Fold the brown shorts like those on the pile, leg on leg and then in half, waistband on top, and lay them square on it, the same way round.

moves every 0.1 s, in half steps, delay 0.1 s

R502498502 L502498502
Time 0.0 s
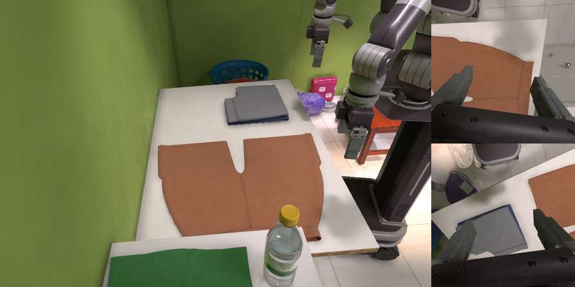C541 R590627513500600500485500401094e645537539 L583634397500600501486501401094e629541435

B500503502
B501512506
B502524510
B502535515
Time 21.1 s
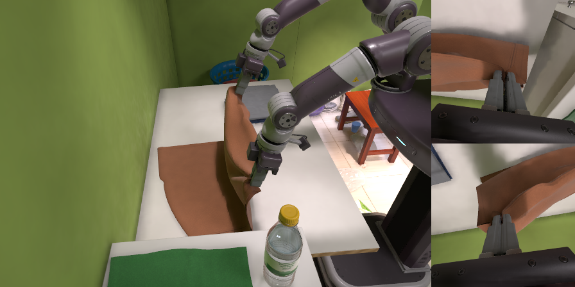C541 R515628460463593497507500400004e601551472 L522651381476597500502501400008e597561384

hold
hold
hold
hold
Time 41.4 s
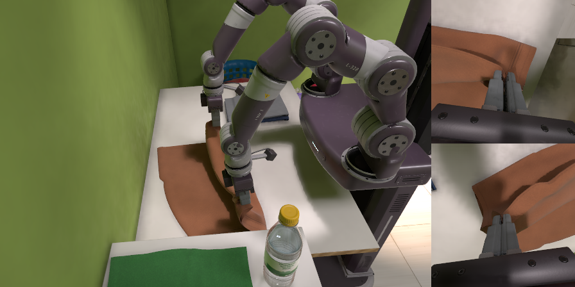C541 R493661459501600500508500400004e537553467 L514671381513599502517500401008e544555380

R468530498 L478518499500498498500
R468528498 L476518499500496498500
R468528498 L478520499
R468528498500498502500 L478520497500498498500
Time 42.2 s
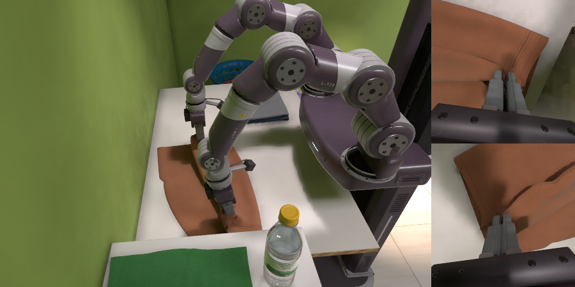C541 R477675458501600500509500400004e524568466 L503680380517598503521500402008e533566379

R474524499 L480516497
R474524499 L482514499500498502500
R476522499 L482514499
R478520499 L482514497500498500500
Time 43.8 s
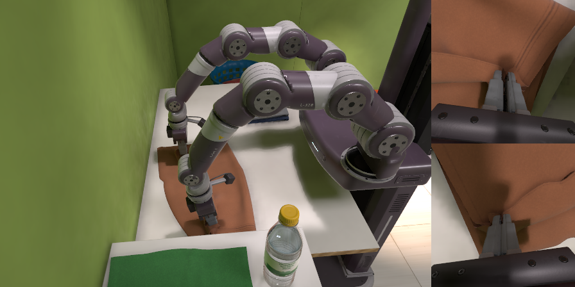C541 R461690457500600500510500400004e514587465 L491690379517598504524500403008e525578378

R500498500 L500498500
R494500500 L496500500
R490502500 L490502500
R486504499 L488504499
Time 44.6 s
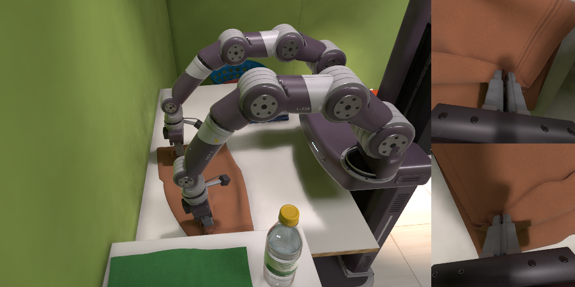C541 R457691457500600500510500400004e512592465 L487691379517598504524500403008e523581378

hold
hold
R502500506502500500515 L502498494500500500514
R501500512502500500532 L505498488500500500532
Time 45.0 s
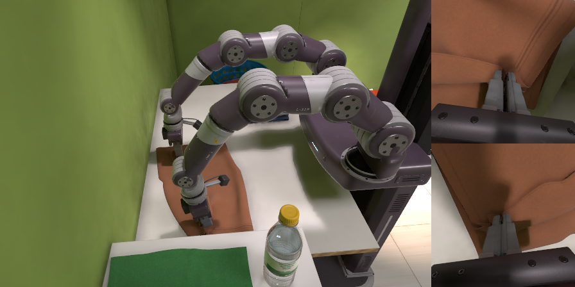C541 R457691457500600500510500400015e512592465 L487692378517598504524500403022e523581378

R501496516 L507496484
R501494518 L507494484
R501496512
R502496504 L502496498
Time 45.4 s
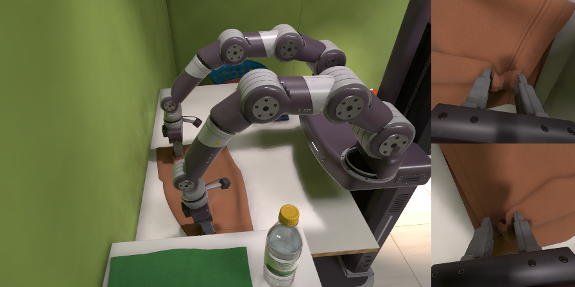C541 R457691460500600501510501400036e512591467 L488691375517598504524500403040e524581376

R502488500 L500490500
R500480500500500500503 L500480500500500502505
R500472500500500502500 L502472500
R500466500 L504468500498502502500
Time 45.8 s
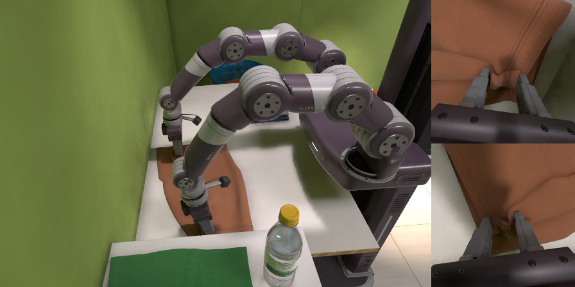C541 R456687460500600501510501400039e512589467 L488687375516599504524500403045e525578376

R502464498500500502500 L502464500498502502497
R502462500498500502505 L502462502500502502500
R500458500498500502500 L502458500500502504505
R502456500500500502503 L502456500498504506508
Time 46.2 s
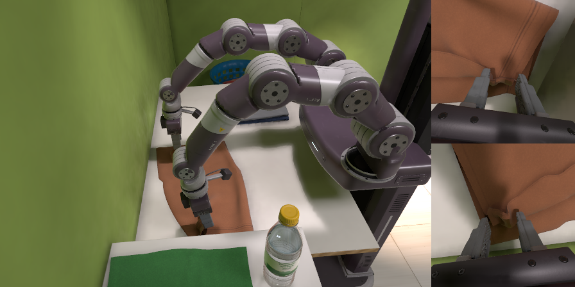C541 R456679460498600500510500400044e514582467 L488679375513599503522500403042e528571377

R504454498500500504500 L506456502498504504500
R506456496500500504503 L510456506500504504500
R510456492 L517456513500506506500
R515456489500500502503 L527456519500508506505
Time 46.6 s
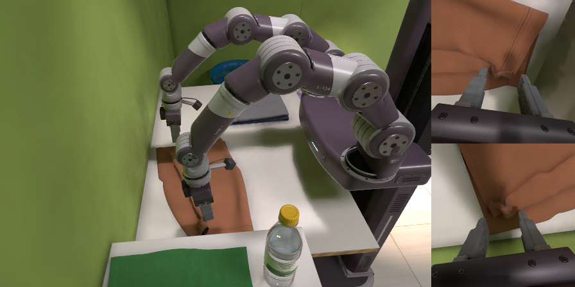C541 R457670459495600500510500400050e518575467 L490670377509600502519500402050e534563378

R521460485500502502500 L537458524498508506500
R525462481500502502503 L543460528498506506500
R525464479500502502500 L545464532500506504500
R525468479500502502503 L545468532500508504503
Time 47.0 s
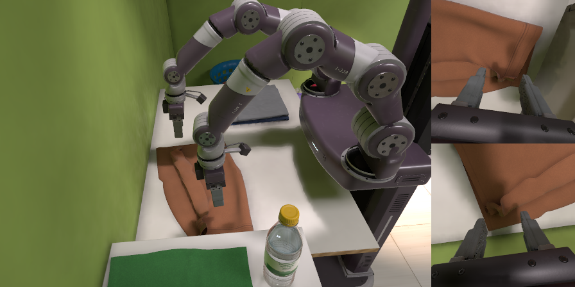C541 R462661455493600500509500400056e523566465 L499661383504600500513500401055e544553382

R523472481500502502500 L545474532500508504500
R523476481500502502500 L543476530500506504500
R521480483 L535480524500504502500
R517484487 L529484519500504502500
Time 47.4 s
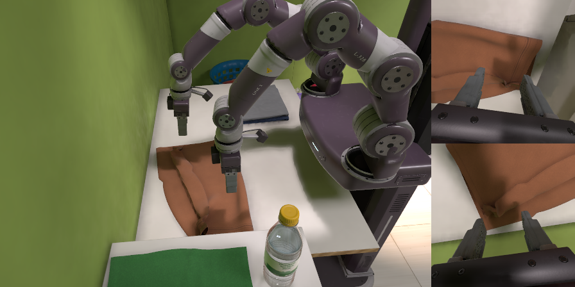C541 R467656451491600500507501400059e528561463 L507656389501600499508499400058e554547385

R510492492500500500500 L517490513
R504496498500500500504 L506496504502502500504
hold
R500498500500500500497
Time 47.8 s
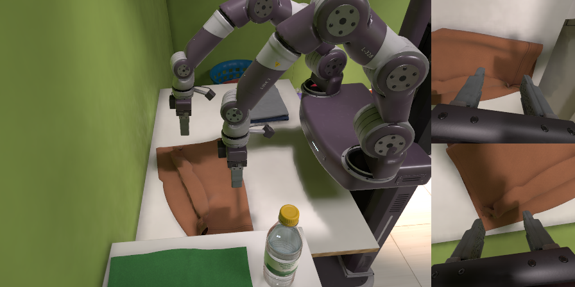C541 R468655450492600500507501400063e529560463 L509655390500600500506500400062e556545386

hold
hold
R506504500500496500500 L498506506500496500500
R510512498500494500505 L491512514500492500504
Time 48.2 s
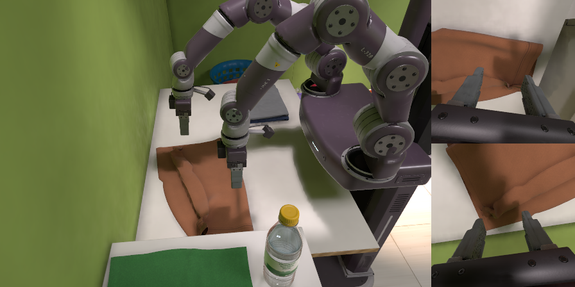C541 R468656450492600500508501400060e529560463 L509655391500600500508500400062e555546386

R512520497500490498500 L487518517500490500500
R512524497500488496506 L485522519500488500500
R514530497500486496500 L483528521500486500500
R516536497500486498504 L483532523500486500505
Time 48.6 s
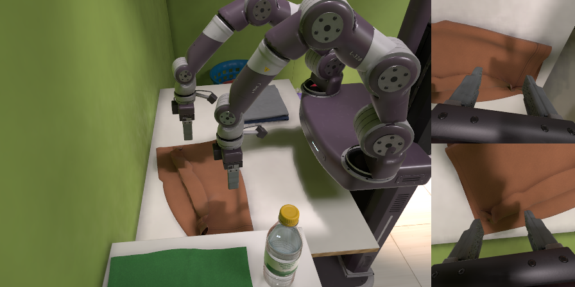C541 R470661449494600500517501401068e528562462 L505661395501600500517500401066e550550388

R518540497500486496500 L481536525500486502500
R516542495500486496503 L481542523500486502503
R514544495500486498500 L483546521500486502500
R514548497500486498500 L483548521502486502500
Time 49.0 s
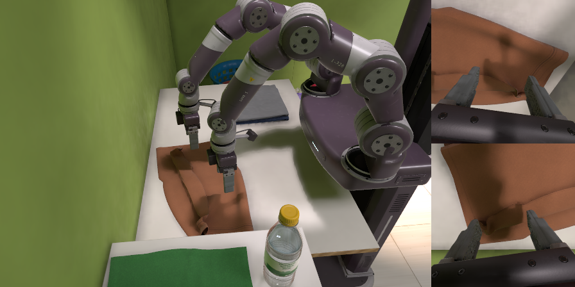C541 R473671448497600499528500404075e525567461 L501670400501600499528499404074e542557392

R512548497500488498500 L483548519502488502500
R510548496500490498504e476528493 L485550517500490502504e484522507
R510548496500492498500 L489550514500492500500e471544513
R510548496500492498500 L489550512500492500500e471544511
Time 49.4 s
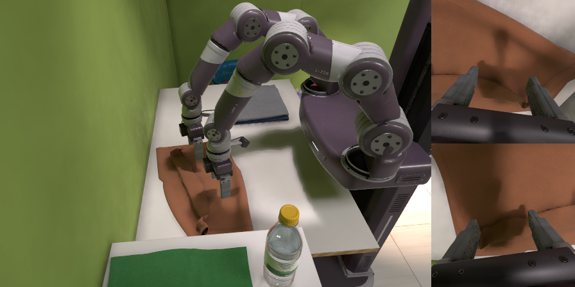C541 R475683447499600499536500407079e521573459 L497682404501600499536499407078e535566395

R506544498500494500500 L492546510500492502500e476538509
R506536498500494500500 L494540508502494502500
R504530498 L496534506
R504526500500498500504 L496528504500498502504
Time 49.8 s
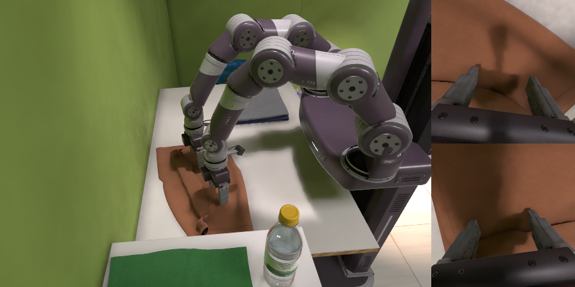C541 R476692447500600500540500408079e519580458 L495692406501600500540499408078e530574397

R502514500 L500514502
L502502500500500500497
L502498500
hold
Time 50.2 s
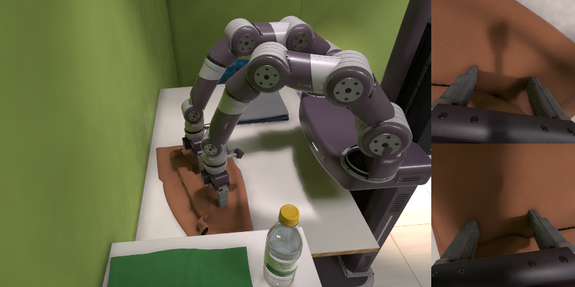C541 R476694447500600500540500408083e518581458 L495694406501600499541499409079e530576398

hold
R502498500500500500503
hold
R502498500500500500495
hold
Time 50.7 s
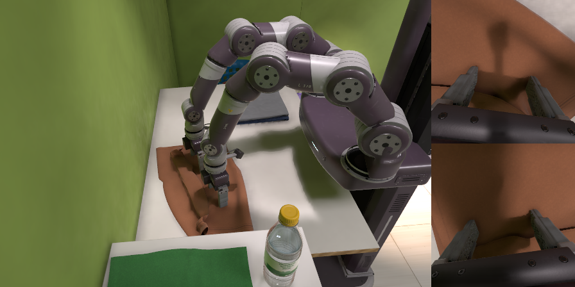C541 R476694447500600500540500408086e518581458 L495694406500600499540499409079e530576398

hold
R502500500 L502500500
R502502500 L502502500
R502502500 L502504500
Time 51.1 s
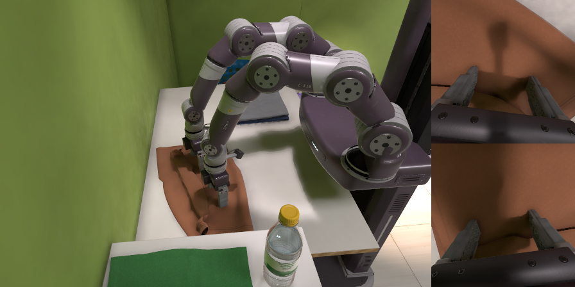C541 R476694447500600500540500408080e518582458 L495694406500600499540499409079e529576398

R502502500 L502504500
R502502500
L502500500
R502500500
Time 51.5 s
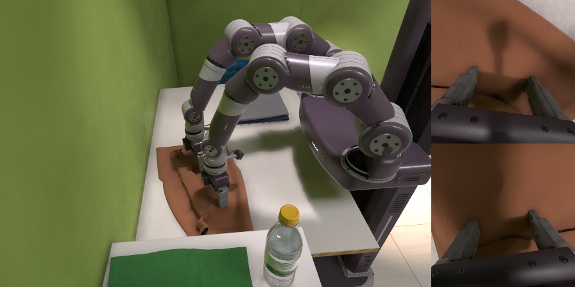C541 R476695447500600500540500408080e518582458 L495695406500600499540499409079e529577398

L502500500
R502500500
L502500498
hold
L502500500
hold
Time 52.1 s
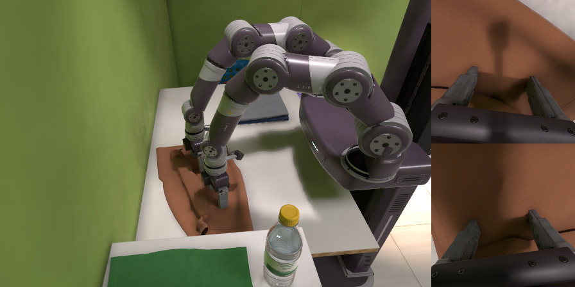C541 R476695447500600500540500408080e518582458 L495696406500600499540499409079e529577398

hold
R500498500 L500496500
R500496498502498500500 L500496498502500502500
R498496498 L498496498
R494496498 L496498498
R490498496 L490498496
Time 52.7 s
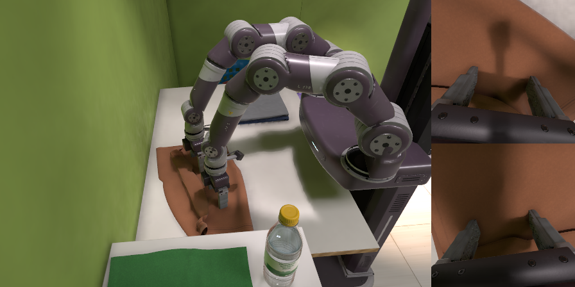C541 R476695446500600500541500409080e518583458 L495695406500600500540500409079e529577397

R488498493498500502500 L486498493
R486498491 L484498491
R484498493 L484498491
R484498493500500502500 L484498493
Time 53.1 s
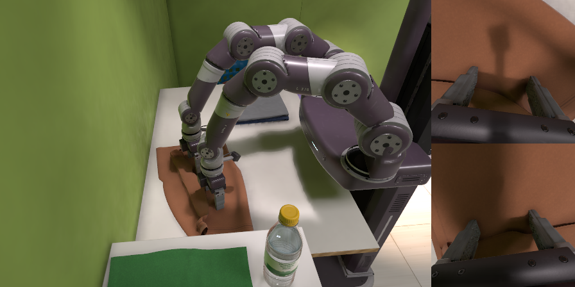C541 R473695445499600500541500409080e517585457 L491695404500600500540500409079e528578396

R482498491 L484498493
R484498491 L486498491
R484498493500500502500 L484498491
R484498493 L484498493
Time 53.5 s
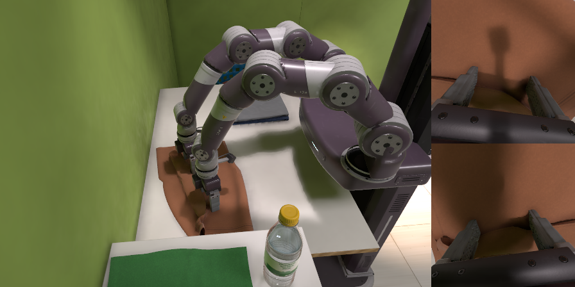C541 R469695443499600500541500409080e516587456 L488695402500600500540500409079e526580394

R484498491498500502500 L486498493
R484498491 L484498493
R484498493500500502500 L484498493
R484498493500500504500 L484498491
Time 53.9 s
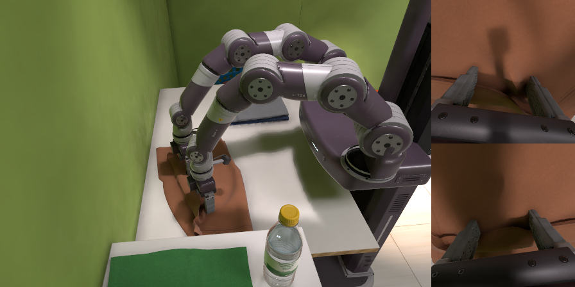C541 R465695442498600499541500409080e515590456 L484695401500600500540500409079e525581393

R484498491498500504500 L484498491
R484498491498500504500 L484498493
R484498493498500506500 L484498493
R484498493498500506500 L484498491
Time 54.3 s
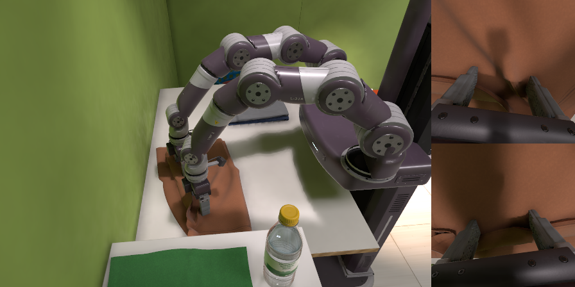C541 R461694440495600498541500409080e514591455 L480695399500600500541500409079e524583392

R484498491498500506500 L484498491
R484498491498500506500 L486500493
R484496493498500506500 L484498493
R484496493498500506500 L484498491
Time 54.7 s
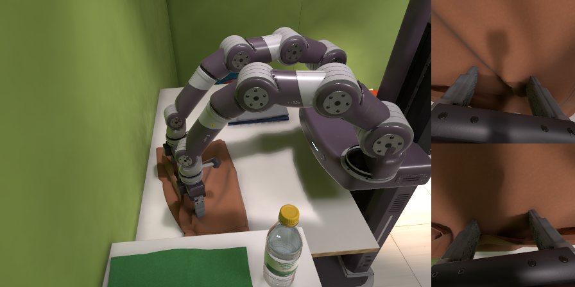C541 R457694438491600496541500409080e514593455 L476695397500600500540500409079e522585391

R484498491498500506500 L484498491
R484498491498500506500 L484498493
R484498493496500506500 L484498493
R484498493496500506500 L484498493
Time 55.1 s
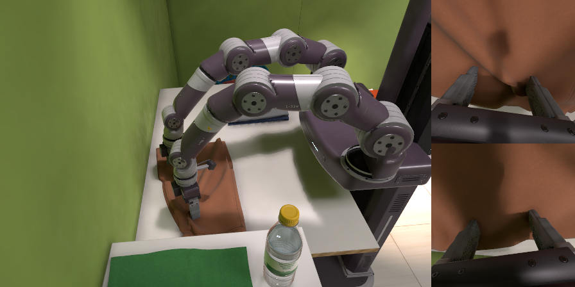C541 R453694436487599494541500409080e513595455 L472695396500600501541500409079e521587390

R484496493498500508500 L486500491
R484496491498500506500 L484498491
R484498491498500506500 L484498491
R484498493498500506500 L484498493
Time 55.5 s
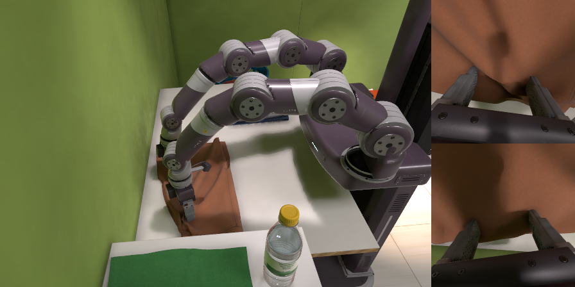C541 R449694435483598492541500409080e513596455 L468695394500600501540501409079e520590389

R486494493498500506500 L484496493
R490490496 L490490496
R494482498498500504500 L494482498
R498476500 L498478498
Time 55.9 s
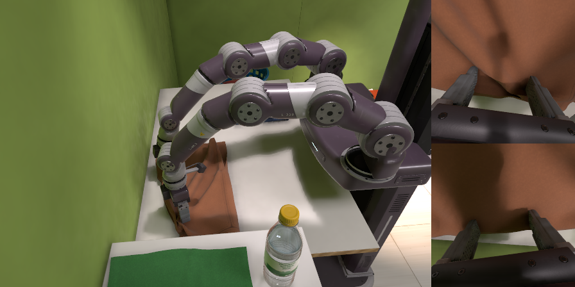C541 R446693433479597491541500409080e513596455 L465694393500600501540501409079e519590388

R500472500 L500472498
R500468500 L500466500
R502464500500500502500 L502464500
R504458500500502502500 L510460502
